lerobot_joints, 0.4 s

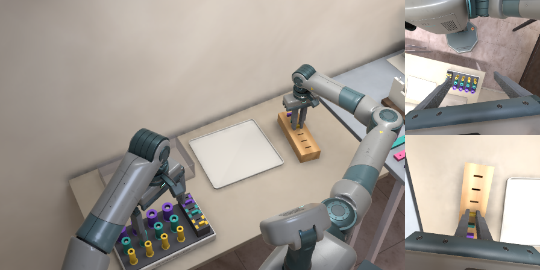R joints 91 86 -89 85 -90 92 -147, 474 -701 62, 0 0 -100, 55 83 0, 19. L joints 145 32 -88 101 144 -108 80, 369 132 488, 0 0 -100, 0 100 0, 128. Torso joints 613. Base. Camera -198 573 1550, 46 -49 -74, -76 -65 -4
{"right_j1.pos": 91.1, "right_j2.pos": 85.6, "right_j3.pos": -88.9, "right_j4.pos": 85.1, "right_j5.pos": -90.0, "right_j6.pos": 92.2, "right_j7.pos": -147.1, "right_grip.pos": 15, "left_j1.pos": 144.5, "left_j2.pos": 31.9, "left_j3.pos": -87.7, "left_j4.pos": 101.4, "left_j5.pos": 143.6, "left_j6.pos": -107.8, "left_j7.pos": 79.7, "left_grip.pos": 100, "t1.pos": 612.7, "forward.pos": 0.0, "left.pos": 0.0, "turn_left.pos": 0.0}

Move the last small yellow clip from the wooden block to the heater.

{"right_j1.pos": 94.9, "right_j2.pos": 85.0, "right_j3.pos": -85.6, "right_j4.pos": 84.8, "right_j5.pos": -90.3, "right_j6.pos": 99.1, "right_j7.pos": -147.1, "right_grip.pos": 0, "left_j1.pos": 144.3, "left_j2.pos": 32.2, "left_j3.pos": -87.7, "left_j4.pos": 102.3, "left_j5.pos": 143.4, "left_j6.pos": -107.2, "left_j7.pos": 79.9, "left_grip.pos": 100, "t1.pos": 617.4, "forward.pos": -0.1, "left.pos": 0.0, "turn_left.pos": 0.0}
